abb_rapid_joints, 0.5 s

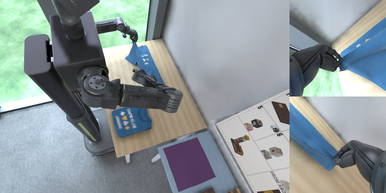R joints 75 18 -124 114 17 -76 115, 409 -1 909, 7 1 -100, 99 14 7, 0, tips 13 37 103, 16 49 106, 3 46 105, -11 41 102, -23 43 92. L joints -21 40 16 108 39 -51 4, 416 428 909, 7 1 -100, -100 -6 -7, 0, tips 15 -40 101, 21 -49 106, 3 -46 104, -10 -43 102, -23 -44 92. Torso joints 856. Base. Camera 110 -511 1803, 22 42 -88, 94 -32 9
T_ROB_R: MoveAbsJ [75.2,17.5,-123.6,113.6,16.7,-76.0,115.4], vmax, fine, tool0;
T_ROB_R: g_MoveTo 0.0;
T_ROB_R: Set_thumb [12.9,37.0,102.8];
T_ROB_R: Set_index [16.3,49.3,106.0];
T_ROB_R: Set_middle [2.5,46.3,105.0];
T_ROB_R: Set_ring [-10.6,41.5,101.7];
T_ROB_R: Set_little [-23.4,43.0,92.0];
T_ROB_L: MoveAbsJ [-21.2,39.7,15.5,107.6,39.4,-51.1,4.0], vmax, fine, tool0;
T_ROB_L: g_MoveTo 0.0;
T_ROB_L: Set_thumb [15.0,-39.7,101.1];
T_ROB_L: Set_index [20.6,-49.4,105.6];
T_ROB_L: Set_middle [3.4,-45.5,104.1];
T_ROB_L: Set_ring [-10.2,-42.6,102.1];
T_ROB_L: Set_little [-23.1,-44.0,91.9];
Set_torso [856.4];
Set_base [0.0,0.0,0.0];

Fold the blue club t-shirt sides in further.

T_ROB_R: MoveAbsJ [81.5,19.9,-120.4,112.9,19.1,-73.1,111.4], vmax, fine, tool0;
T_ROB_R: Set_thumb [17.1,62.7,88.9];
T_ROB_R: Set_index [16.5,29.4,97.9];
T_ROB_R: Set_middle [3.5,38.8,101.0];
T_ROB_R: Set_ring [-10.6,41.3,101.7];
T_ROB_R: Set_little [-23.4,42.0,92.0];
T_ROB_L: MoveAbsJ [-11.4,41.9,13.2,106.6,39.4,-54.0,6.0], vmax, fine, tool0;
T_ROB_L: Set_thumb [16.3,-59.5,89.6];
T_ROB_L: Set_index [16.5,-33.2,98.1];
T_ROB_L: Set_middle [4.0,-39.5,101.1];
T_ROB_L: Set_ring [-10.2,-42.6,102.2];
T_ROB_L: Set_little [-22.6,-43.6,91.9];
Set_base [-0.2,0.2,0.0];
